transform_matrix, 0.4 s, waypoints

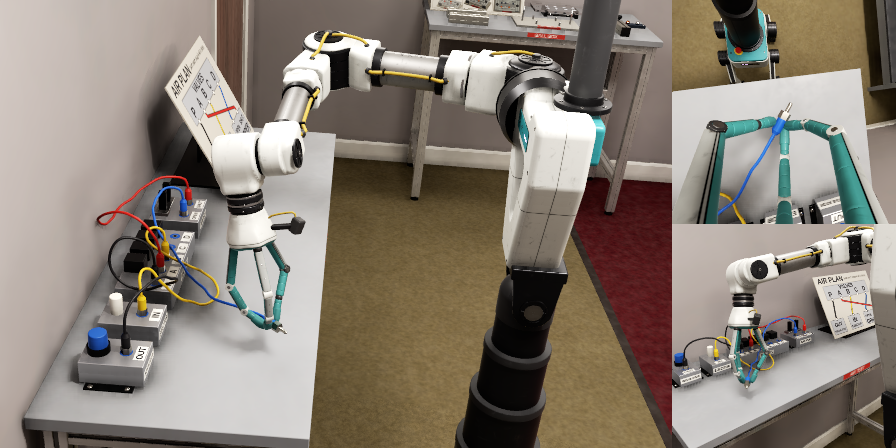R 453 97 66, -21 16 -96, 57 82 1, 8, tips 0 -20 199, 5 3 198, -4 3 198. Base. Camera 284 1251 894, 5 -88 -47, -99 -9 7
matrix: -0.794 0.569 -0.213 0.453 0.545 0.822 0.164 0.097 0.268 0.014 -0.963 0.066; gripper: 0.008; thumb: 0.000 -0.020 0.199; index: 0.005 0.003 0.198; middle: -0.004 0.003 0.198
base: 0.000 0.000 0.000

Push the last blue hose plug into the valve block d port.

matrix: -0.914 0.401 0.069 0.495 0.405 0.913 0.059 0.006 -0.039 0.081 -0.996 0.149; gripper: 0.009; thumb: 0.000 -0.005 0.194; index: -0.013 -0.007 0.190; middle: 0.012 -0.007 0.190
